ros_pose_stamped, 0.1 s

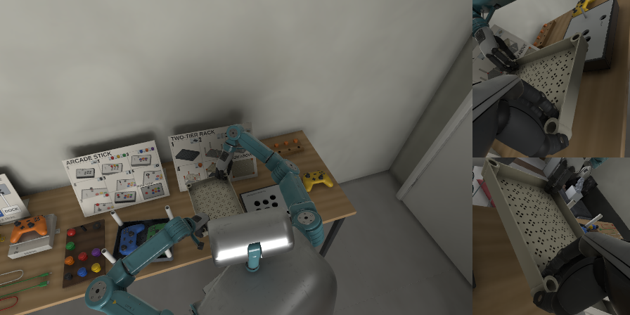R 565 -256 162, 0 0 -100, -18 98 0, 16, tips 16 30 124, 22 62 125, 4 61 125. L 399 -11 162, 0 0 -100, -43 90 0, 15, tips 15 -31 124, 22 -61 126, 4 -61 125. Base. Camera -105 195 1207, 52 -40 -75, -64 -77 -3
right_pose: {position: {x: 0.5648, y: -0.2559, z: 0.1619}, orientation: {x: -0.091, y: 0.996, z: -0.001, w: 0.001}}
right_gripper: {position: 0.0165}
right_thumb: {thumb_x: 0.0160, thumb_y: 0.0300, thumb_z: 0.1238}
right_index: {index_x: 0.0218, index_y: 0.0617, index_z: 0.1248}
right_middle: {middle_x: 0.0044, middle_y: 0.0612, middle_z: 0.1251}
left_pose: {position: {x: 0.3993, y: -0.0109, z: 0.1618}, orientation: {x: 0.220, y: -0.975, z: 0.001, w: 0.000}}
left_gripper: {position: 0.0155}
left_thumb: {thumb_x: 0.0152, thumb_y: -0.0305, thumb_z: 0.1242}
left_index: {index_x: 0.0225, index_y: -0.0613, index_z: 0.1256}
left_middle: {middle_x: 0.0036, middle_y: -0.0607, middle_z: 0.1254}
base: {forward: 0.0000, left: 0.0000, turn_left: 0.000}

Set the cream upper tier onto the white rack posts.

right_pose: {position: {x: 0.5553, y: -0.2421, z: 0.2003}, orientation: {x: -0.058, y: 0.998, z: -0.001, w: -0.002}}
right_gripper: {position: 0.0020}
right_thumb: {thumb_x: 0.0179, thumb_y: 0.0531, thumb_z: 0.1158}
right_index: {index_x: 0.0206, index_y: 0.0477, index_z: 0.1195}
right_middle: {middle_x: 0.0048, middle_y: 0.0540, middle_z: 0.1220}
left_pose: {position: {x: 0.4071, y: 0.0128, z: 0.2006}, orientation: {x: 0.188, y: -0.982, z: 0.001, w: 0.000}}
left_gripper: {position: 0.0009}
left_thumb: {thumb_x: 0.0181, thumb_y: -0.0562, thumb_z: 0.1143}
left_index: {index_x: 0.0204, index_y: -0.0437, index_z: 0.1187}
left_middle: {middle_x: 0.0042, middle_y: -0.0525, middle_z: 0.1219}
base: {forward: 0.0002, left: 0.0000, turn_left: 0.000}
